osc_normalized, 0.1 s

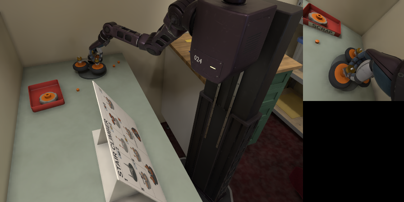R 196 -680 108, -1 1 -100, 70 -71 -1, 17, tips 11 25 104, 20 55 105, 5 54 105, -9 36 47, -18 35 43. Base. Camera 629 371 746, -47 -60 -65, -80 61 2

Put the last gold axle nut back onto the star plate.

[0.000, 0.000, 0.000, 0.002, 0.000, -0.328, 0.93, 0.000, 0.000, 0.000, 0.000, 0.000, 0.000, 0.000, 0.000, 0.000, 0.000, 0.000, 0.000, 0.000, 0.000, 0.000, 0.000, 0.000, 0.000]
